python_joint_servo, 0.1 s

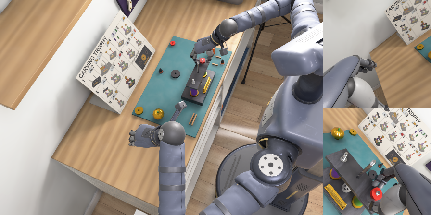R joints 32 70 -46 125 51 -57 34, 461 -259 963, -1 2 -100, 94 35 0, 29, tips 15 25 124, 23 68 125, 6 69 125, -10 42 60, -22 40 54. L joints 80 66 -57 133 70 -94 61, 449 241 1162, 0 0 -100, -100 0 0, 96, tips 15 12 123, 21 -106 124, 4 -106 125, -13 -107 122, -28 -104 102. Torso joints 761. Base. Camera 152 502 2114, 30 -36 -88, -90 -41 -13
right.servo_j([0.560, 1.228, -0.797, 2.190, 0.897, -0.999, 0.585])
right.gripper.move(0.029)
right.move_thumb(0.015, 0.025, 0.124)
right.move_index(0.023, 0.068, 0.125)
right.move_middle(0.006, 0.069, 0.125)
right.move_ring(-0.010, 0.042, 0.060)
right.move_little(-0.022, 0.040, 0.054)
left.servo_j([1.395, 1.146, -0.992, 2.318, 1.219, -1.636, 1.064])
left.gripper.move(0.096)
left.move_thumb(0.015, 0.012, 0.123)
left.move_index(0.021, -0.106, 0.124)
left.move_middle(0.004, -0.106, 0.125)
left.move_ring(-0.013, -0.107, 0.122)
left.move_little(-0.028, -0.104, 0.102)
torso.move(0.761)
base.move(0.000, 0.000, 0.000)

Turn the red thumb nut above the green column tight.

right.servo_j([0.546, 1.231, -0.797, 2.237, 0.863, -1.018, 0.631])
right.move_index(0.024, 0.069, 0.125)
right.move_ring(-0.010, 0.042, 0.064)
right.move_little(-0.021, 0.040, 0.056)
left.servo_j([1.395, 1.147, -0.991, 2.320, 1.219, -1.637, 1.065])
